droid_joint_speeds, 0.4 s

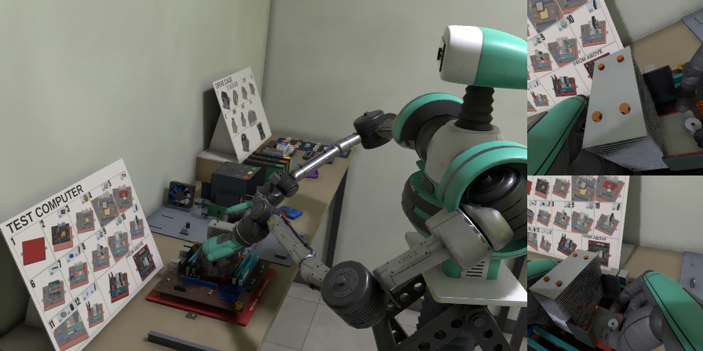R joints 47 72 -74 109 44 -17 80, 489 -196 895, 11 64 -76, 99 -14 2, 11, tips 15 29 124, 15 65 126, 7 44 74, -10 41 66, -22 40 59. L joints 49 7 -69 82 12 -73 73, 517 -98 864, 3 -14 -99, -100 -4 -3, 3, tips 12 -35 106, 19 -60 108, 6 -45 63, -11 -43 56, -22 -42 51. Torso joints 320. Base. Camera 435 1057 1565, -1 -94 -35, -99 -3 10

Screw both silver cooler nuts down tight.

[0.00, 0.00, 0.00, 0.00, 0.01, 0.01, -0.01, 0.89, 0.000, 0.000, 0.000, 0.000, 0.000, 0.000, 0.000, 0.000, 0.000, 0.000, 0.000, 0.000, 0.000, 0.000, 0.000, 0.23, 0.30, -0.10, -0.05, 1.08, 0.83, -1.52, 0.93, -0.014, 0.034, 0.015, -0.005, -0.038, 0.020, 0.000, 0.000, 0.000, 0.000, 0.000, 0.000, 0.000, 0.000, 0.000, 0.000, 0.000, 0.000, 0.000]
